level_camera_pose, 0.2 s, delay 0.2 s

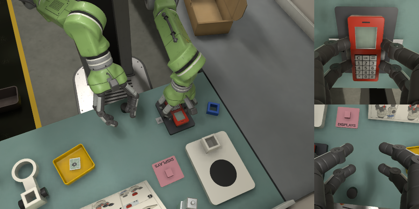R -70 619 305, 28 83 -48, -86 0 -50, 36, tips 18 -26 147, 18 26 147, -18 26 147, -18 -26 147. L 98 744 394, 1 100 0, -92 1 -39, 39, tips 18 26 146, 18 -29 146, -18 -29 146, -18 27 145. Base. Camera 792, 4 88 48, 100 -5 0
R483655326528583452414500450036t500500500i500500500m500500500r500500500 L525686348501600500408501461039t500500500i500500500m500500500r500500500 B500500500

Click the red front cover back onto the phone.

L525685349500600500408500461024t500476491i500536486m500536486r500466486
